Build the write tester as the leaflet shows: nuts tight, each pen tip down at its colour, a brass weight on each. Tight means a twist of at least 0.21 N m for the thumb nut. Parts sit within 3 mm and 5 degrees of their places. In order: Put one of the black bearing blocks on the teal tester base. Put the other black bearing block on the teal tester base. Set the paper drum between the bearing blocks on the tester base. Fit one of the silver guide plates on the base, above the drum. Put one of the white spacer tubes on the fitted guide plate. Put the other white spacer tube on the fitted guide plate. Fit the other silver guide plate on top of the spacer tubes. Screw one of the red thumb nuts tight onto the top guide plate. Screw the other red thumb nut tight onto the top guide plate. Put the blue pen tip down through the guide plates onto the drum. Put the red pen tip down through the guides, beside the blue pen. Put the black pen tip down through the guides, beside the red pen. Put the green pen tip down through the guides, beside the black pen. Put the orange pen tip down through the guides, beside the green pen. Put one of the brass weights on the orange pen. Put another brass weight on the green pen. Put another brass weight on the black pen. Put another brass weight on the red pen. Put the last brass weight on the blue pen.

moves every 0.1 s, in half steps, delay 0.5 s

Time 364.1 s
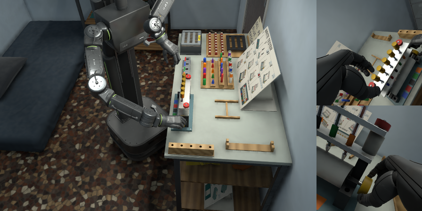C546 R503776487539588527592462489022t513514604i513561605m505536560r492534553l482533548e403728513 L494715537500600500412500548030t512482604i520440605m506439606r492466555l482467550e507643611

R499498502500500508500
R501498502500500508500e513482496
R501498502500500508500
R501498502500500508500
R501498502500500508500
R499498502502500508500
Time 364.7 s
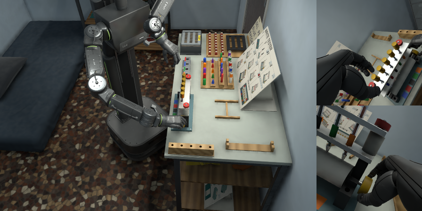C546 R502776487538588527592463489022t513514605i512561606m505536558r492534552l482534546e403727513 L494715537500600500412500548030t512482604i520440605m506439606r492466555l482467550e507643611

R499498502502500506500
hold
hold
hold
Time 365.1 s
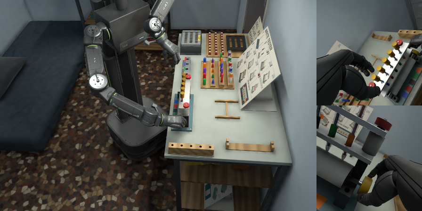C546 R502776487534590527594468489022t513514605i512561606m505536558r492534552l482534546e404725512 L494715537500600500412500548030t512482604i520440605m506439606r492466555l482467550e507643611

hold
hold
hold
R499498502501500502500
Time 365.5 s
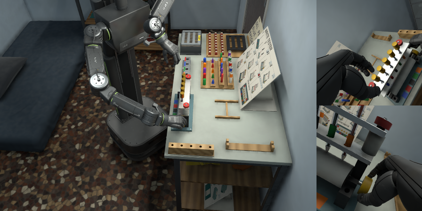C546 R502776487531591528595471489022t513514605i512561606m505536558r492534552l482534546e405723512 L494715537500600500412500548030t512482604i520440605m506439606r492466555l482467550e507643611

hold
R499498502499500502500
R499498502499500502500
hold
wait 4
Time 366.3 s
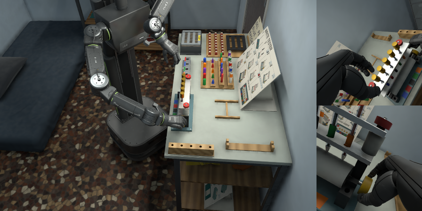C546 R502776487530591528595472489021t513515605i512561606m505536558r492534552l482534546e406723512 L494715537500600500412500548030t512482604i520440605m506439606r492466555l482467550e507643611

hold
hold
R501498502
hold
hold
hold
Rt499504499m500500499r500501499
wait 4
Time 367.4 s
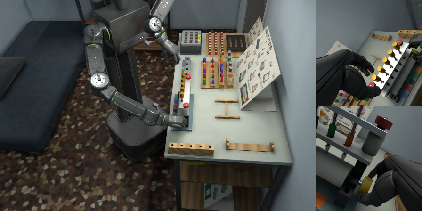C546 R503776487530591528596472489022t513514605i512561606m505536558r492534552l482534546e406723512 L494715537500600500412500548030t512482604i520440605m506439606r492466555l482467550e507643611

hold
R499498502499500498500
hold
hold
R499498502499500498500
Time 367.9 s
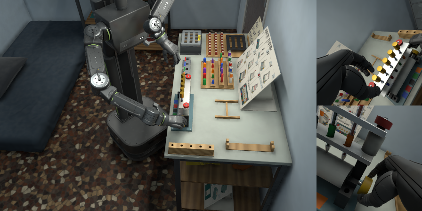C546 R503776487530591528595472489022t512514604i512561606m505536557r492535551l482534546e406723512 L494715537500600500412500548030t512482604i520440605m506439606r492466555l482467550e507643611

hold
hold
hold
hold
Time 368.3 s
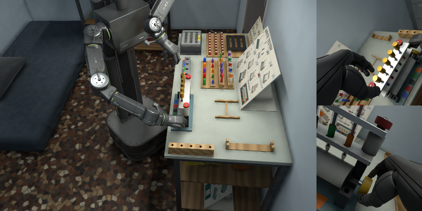C546 R503776487530591528595472489022t512514604i512561606m505536557r492535551l482534546e406723512 L494715537500600500412500548030t512482604i520440605m506439606r492466555l482467550e507643611

hold
hold
hold
hold
hold
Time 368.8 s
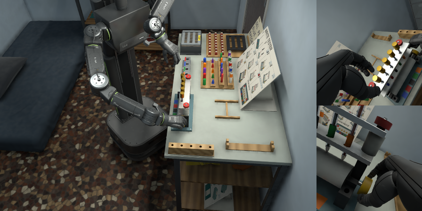C546 R503776487531591528595471489022t512514604i512560606m505536557r492535551l482534546e406723512 L494715537500600500412500548030t512482604i520440605m506439606r492466555l482467550e507643611

hold
R499500502
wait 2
R497498503499500498500
R497498503498500494500
R497498503500500492500
R497498503500500492500
R497498503500500492500
hold
R499498502498500494500
R499498502
hold
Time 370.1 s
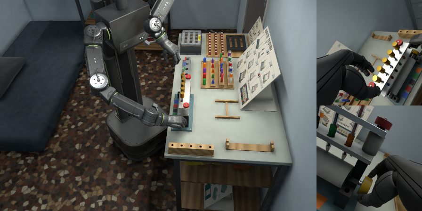C546 R503776487533590527594469489022t512514604i512561606m505536557r492535551l482534546e405724512 L494715537500600500412500548030t512482604i520440605m506439606r492466555l482467550e507643611

R499498502499500498500
hold
hold
hold
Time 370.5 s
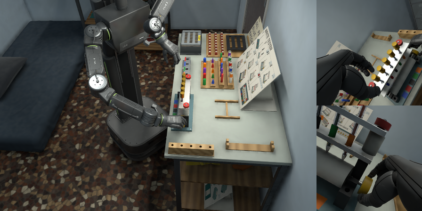C546 R502776487536589527593465489022t512514604i512561606m505536557r492535551l482534546e404726513 L494715537500600500412500548030t512482604i520440605m506439606r492466555l482467550e507643611

hold
hold
R499498502501500502500
R499498502501500504500
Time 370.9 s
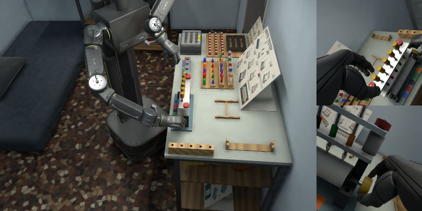C546 R502776487538589527593464489022t512514604i512561606m505536557r492535551l482534546e403726513 L494715537500600500412500548030t512482604i520440605m506439606r492466555l482467550e507643611

R499498502500500506500
R501498502500500508500
R501498502500500508500
R501498502500500508500
hold
R499498502499500504500
hold
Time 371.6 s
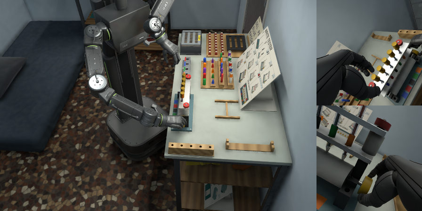C546 R502776487536589527593465489022t512514604i512561606m505536557r492535551l482534546e404726513 L494715537500600500412500548030t512482604i520440605m506439606r492466555l482467550e507643611

R499498502501500502500
hold
hold
hold
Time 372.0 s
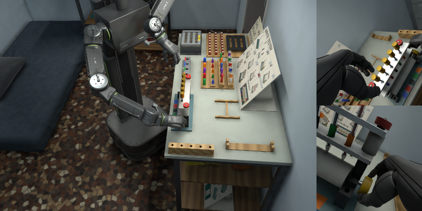C546 R503776487532591527595470489022t512514604i512561606m505536557r492535551l482534546e405724512 L494715537500600500412500548030t512482604i520440605m506439606r492466555l482467550e507643611

hold
hold
Rt500502500i501496500
Rt500501500i500500501
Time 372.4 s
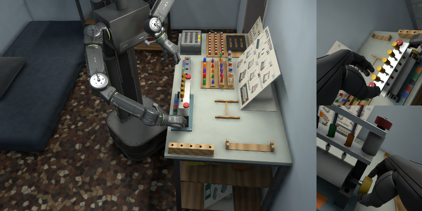C546 R503776487531591528595471489022t512514604i512561606m505536557r492535551l482534546e405724512 L494715537500600500412500548030t512482604i520440605m506439606r492466555l482467550e507643611

Rt500499500i500501500
Rt500498500i500501499
Rt500497500i500502499
Rt500496500i500502500
Rt500493500i500509500m500500502r500500502l500500501
Rt500495500i500508500m500500503l500499502
Rt500498500i500505499m500500504
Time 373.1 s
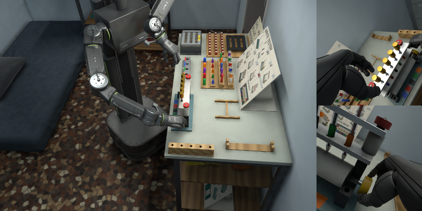C546 R502776487531591528595471489023t512514604i512563606m505536557r492535551l482534546e405724512 L494715537500600500412500548030t512482604i520440605m506439606r492466555l482467550e507643611

Rr500500502l501499502
Rm500500502
hold
Rr500500501l500500501
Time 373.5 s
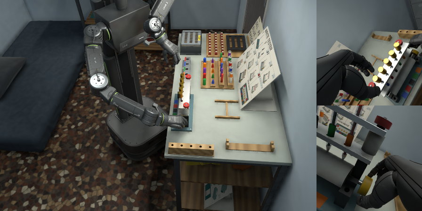C546 R502776487531591528595471489031t512508604i512569606m505536558r492535552l482534547e405724512 L494715537500600500412500548030t512482604i520440605m506439606r492466555l482467550e507643611

hold
Rr500499501
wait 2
Rt500505500i500494500
hold
R501498504t500505500
Rt500504500i500495500
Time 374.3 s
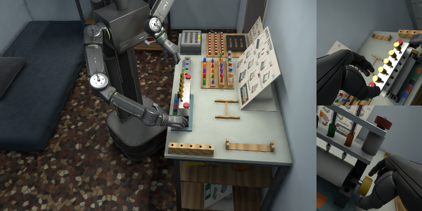C546 R502776487531591528595471489033t512508604i512571605m505536562r492534555l482533550e405724512 L494715537500600500412500548030t512482604i520440605m506439606r492466555l482467550e507643611

Rt500504500i500495500
Rt500504500
Rt500499500i500496500
Rt501502500i501498500
Rt501504500i501497500m500500498r500500498l500500499
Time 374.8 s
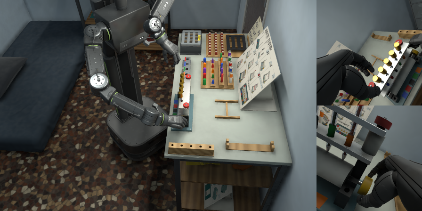C546 R502776487531591528595471489026t512512604i512566605m505536562r492534555l482533550e405724512 L494715537500600500412500548030t512482604i520440605m506439606r492466555l482467550e507643611

Rt501506500i501496500l500500498
Rt500505499m500500497r500500497
Rt500505499i500495499l501500498
Rm500500498l501501498
Rr500501499
R499498502499500498500r500501499l500501499
R499498502499500496500
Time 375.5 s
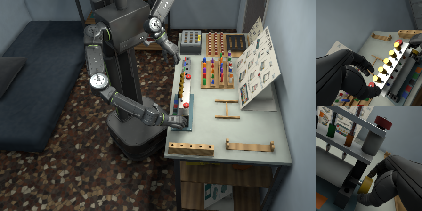C546 R503776487531591528595471489022t513514605i513562605m505536561r492534554l482533549e405724512 L494715537500600500412500548030t512482604i520440605m506439606r492466555l482467550e507643611

R497498503498500492500
R497498503500500492500
R497498503500500492500
R499498502500500492500
R499498502498500492500
R499498502498500492500
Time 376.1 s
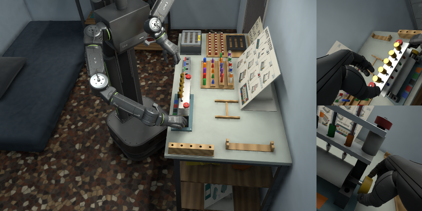C546 R503776487532591527595470489021t513515604i512561605m505536558r492534551l482534546e405724512 L494715537500600500412500548030t512482604i520440605m506439606r492466555l482467550e507643611

R499498504498500492500
hold
R499498502501500496500
R499498502
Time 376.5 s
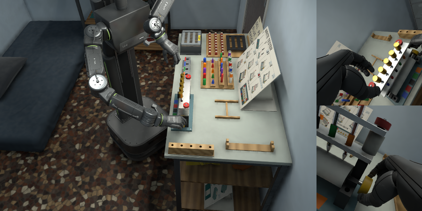C546 R502776487536589527593466489021t513515604i512562605m505536558r492534551l482534546e404726513 L494715537500600500412500548030t512482604i520440605m506439606r492466555l482467550e507643611

R499498502499500498500
hold
hold
hold
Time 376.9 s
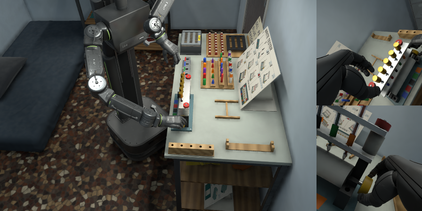C546 R502776487540588526592462489021t513515604i512562605m505536558r492534551l482534546e403727513 L494715537500600500412500548030t512482604i520440605m506439606r492466555l482467550e507643611

hold
hold
R499498502499500498500
hold
R499498502499500496500
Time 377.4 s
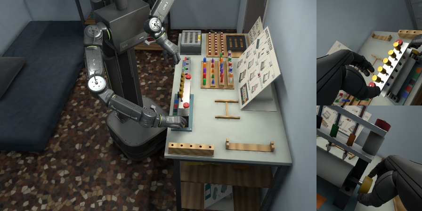C546 R502776487541587526591461489021t513515604i512562605m505536558r492534551l482534546e402728513 L494715537500600500412500548030t512482604i520440605m506439606r492466555l482467550e507643611

R499498504499500496500
hold
hold
R499498502499500498500
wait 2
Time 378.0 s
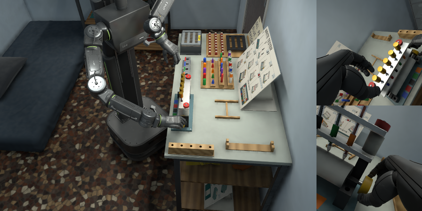C546 R502776487542587526591460490021t513515604i512562605m505536558r492534551l482534546e402729513 L494715537500600500412500548030t512482604i520440605m506439606r492466555l482467550e507643611

hold
hold
hold
hold
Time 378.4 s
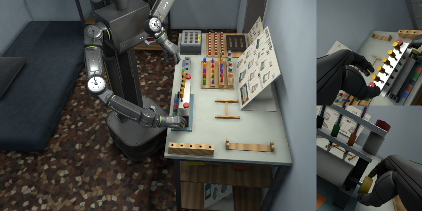C546 R502776487543587526590458490021t513515604i512562605m505536558r492534551l482534546e402729514 L494715537500600500412500548030t512482604i520440605m506439606r492466555l482467550e507643611

hold
hold
hold
R501498504501500502500
hold
R501498502501500504500
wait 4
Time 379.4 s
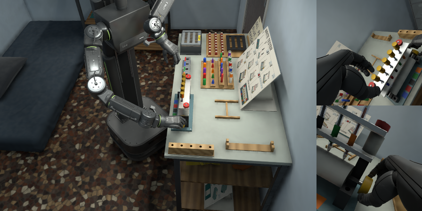C546 R502776487543586526590458490021t513515604i512562605m505536558r492534551l482534546e402729514 L494715537500600500412500548030t512482604i520440605m506439606r492466555l482467550e507643611

R501498504
hold
hold
hold
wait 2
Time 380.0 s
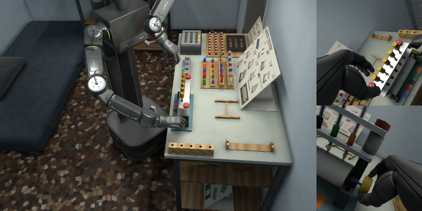C546 R502776487542587527591460489021t513515604i512562605m505536558r492534551l482534546e402729514 L494715537500600500412500548030t512482604i520440605m506439606r492466555l482467550e507643611

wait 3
R499498502501500502500
hold
R499498502499500502500
R501498504499500504500
hold
R501498504501500504500
hold
R501498502501500502500
hold
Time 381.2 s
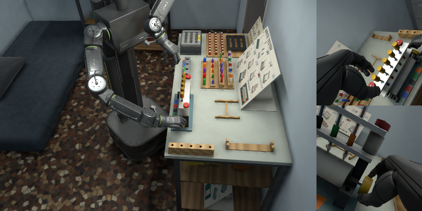C546 R502776487541587527591461489021t513515604i512561605m505536558r492534551l482534546e402728513 L494715537500600500412500548030t512482604i520440605m506439606r492466555l482467550e507643611

hold
hold
hold
hold
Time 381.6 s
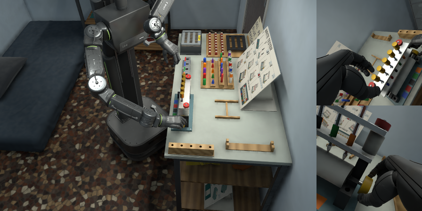C546 R502776487539588527592462489021t512515604i512562605m505536558r492534551l482534546e403728513 L494715537500600500412500548030t512482604i520440605m506439606r492466555l482467550e507643611

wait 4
Rt500502500i501498500
Rt500499500i500499500
Ri500501500
Rt500498500i500502500
Rt500498500i500503500
Rt500497500i500503500
Rt500492500i500509500m500500502r500500502l500500501
R499496504t500494500m500500503l500499502
Rm500500503l500499502
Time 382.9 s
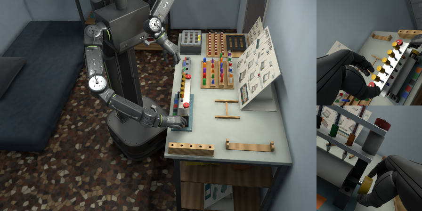C546 R502776487539588527592463489023t513513604i512563605m505536558r492534551l482534546e403727513 L494715537500600500412500548030t512482604i520440605m506439606r492466555l482467550e507643611

Rm500500502r500500502l500499502
Rm500500502
Rl500500502
Rr500500501
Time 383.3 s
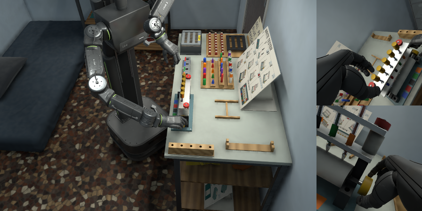C546 R502776487539588527592463489032t512508604i512569605m505536559r492534552l482534547e403727513 L494715537500600500412500548030t512482604i520440605m506439606r492466555l482467550e507643611

hold
R496488499
R488470493
R476450488e475468486
R465438487
R451430487
R434426487
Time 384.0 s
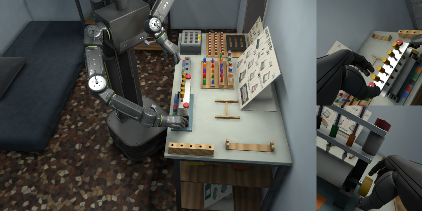C546 R502776487539588527592463489036t512506604i512572605m505536562r492534555l482533550e403727513 L494715537500600500412500548030t512482604i520440605m506439606r492466555l482467550e507643611

R418422488
R407418488
R404418489
R404418491e414454505
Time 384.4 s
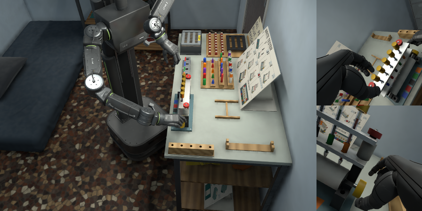C546 R499770485539588527592463489036t512506604i512572605m505536562r492534555l482533550e399723511 L494715537500600500412500548030t512482604i520440605m506439606r492466555l482467550e507643611

R413426493
R428440495
R449458497
hold
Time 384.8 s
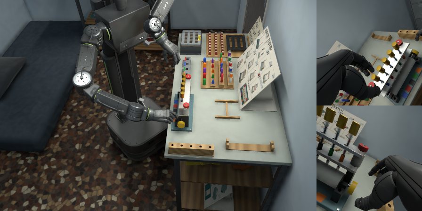C546 R487757483539588527592463489036t512506604i512573605m505536562r492534555l482533550e386716509 L494715537500600500412500548030t512482604i520440605m506439606r492466555l482467550e507643611

hold
hold
R499496502
hold
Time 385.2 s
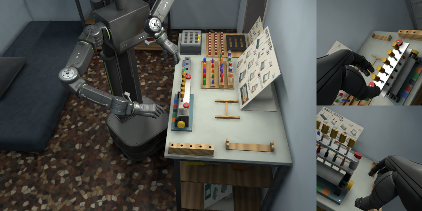C546 R473745481539588526592463489036t512506604i512573605m505536562r492534555l482533550e373710511 L494715537500600500412500548030t512482604i520440605m506439606r492466555l482467550e507643611

hold
hold
hold
hold
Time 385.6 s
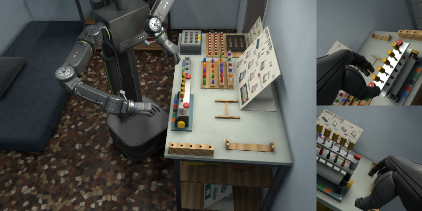C546 R469743481539588527592463489036t512506604i512573605m505536562r492534555l482533550e370709511 L494715537500600500412500548030t512482604i520440605m506439606r492466555l482467550e507643611

hold
hold
hold
hold
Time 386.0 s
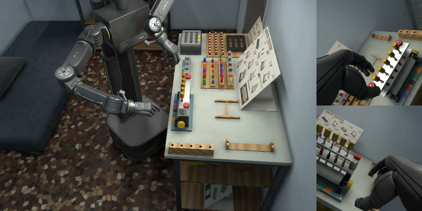C546 R469743481539588527592463489036t512506604i512573605m505536562r492534555l482533550e370709511 L494715537500600500412500548030t512482604i520440605m506439606r492466555l482467550e507643611

hold
hold
hold
hold
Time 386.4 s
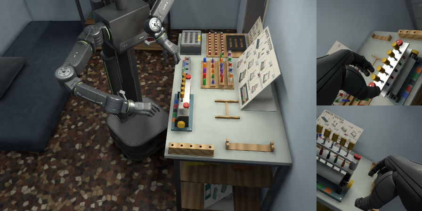C546 R469743481539588527592463489036t512506604i512573605m505536562r492534555l482533550e370709511 L494715537500600500412500548030t512482604i520440605m506439606r492466555l482467550e507643611

done
